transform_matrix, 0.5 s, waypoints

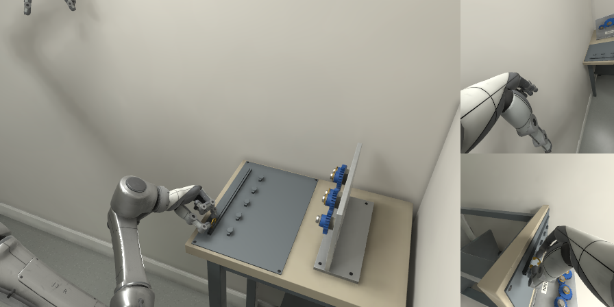R 596 -213 21, 51 -64 -57, 78 63 0, 10, tips 17 32 122, 18 69 124, 7 48 70, -11 45 62. L 396 405 451, 0 0 -100, -100 0 0, 104, tips 9 10 133, 25 -112 135, 6 -113 135, -11 -113 131. Base. Camera 280 -862 758, 40 71 -58, 87 -49 0
right matrix: -0.360 0.779 0.514 0.596 0.448 0.627 -0.637 -0.213 -0.819 0.001 -0.574 0.021; gripper: 0.010; thumb: 0.017 0.032 0.122; index: 0.018 0.069 0.124; middle: 0.007 0.048 0.070; ring: -0.011 0.045 0.062
left matrix: 0.001 -1.000 -0.003 0.396 -1.000 -0.001 -0.002 0.405 0.002 0.003 -1.000 0.451; gripper: 0.104; thumb: 0.009 0.010 0.133; index: 0.025 -0.112 0.135; middle: 0.006 -0.113 0.135; ring: -0.011 -0.113 0.131
base: 0.000 0.000 0.000

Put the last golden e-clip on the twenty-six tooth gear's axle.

right matrix: -0.332 0.781 0.529 0.709 0.423 0.624 -0.657 -0.339 -0.843 0.005 -0.538 0.115; gripper: 0.000; thumb: 0.017 0.038 0.121; index: 0.018 0.064 0.122; ring: -0.011 0.046 0.062
left matrix: 0.001 -1.000 -0.002 0.396 -1.000 -0.001 -0.001 0.404 0.001 0.002 -1.000 0.451
